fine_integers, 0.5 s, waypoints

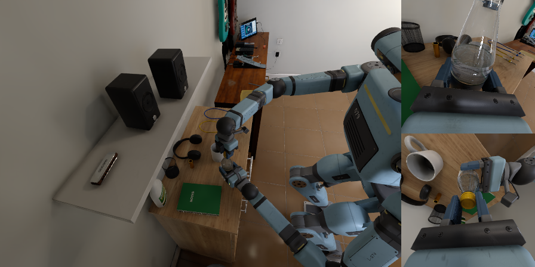R 649 136 221, 0 0 -100, -80 60 0, 31. L 654 132 97, 75 -66 0, -66 -75 0, 57. Camera 538 670 931, 27 -64 -72, -96 -26 -12
64938,13605,22084,-14037,28065,-52,3062,65419,13243,9671,17941,-6862,18058,5729

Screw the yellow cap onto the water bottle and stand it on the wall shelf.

64940,13597,21684,11,31412,38,8,65373,13221,9659,17977,-6839,18016,5100
